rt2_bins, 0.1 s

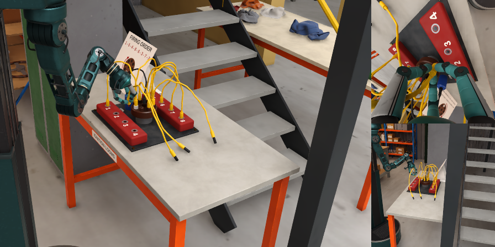R 356 312 1040, 32 17 -93, -77 61 -16, 10, tips 0 -12 151, 11 6 151, -13 7 151. Base. Camera 270 -1473 1952, 17 85 -50, 99 -16 6

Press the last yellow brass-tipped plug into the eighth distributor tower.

0 134 129 125 126 127 125 226 128 128 128 128 128 128 128 128 128 128 128 128
